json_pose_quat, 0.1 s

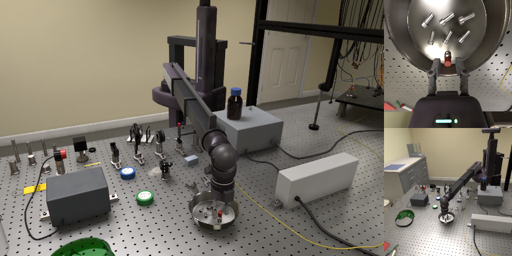R 710 837 49, 1 0 -100, -91 41 -1, 29. Camera 1282 1195 630, -70 -58 -41, -64 76 1
{"arm": {"position": [0.710, 0.837, 0.049], "rotation": [0.003, -0.543, 0.840, -0.002], "gripper": 0.029}}

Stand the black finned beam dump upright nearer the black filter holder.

{"arm": {"position": [0.710, 0.837, 0.077]}}
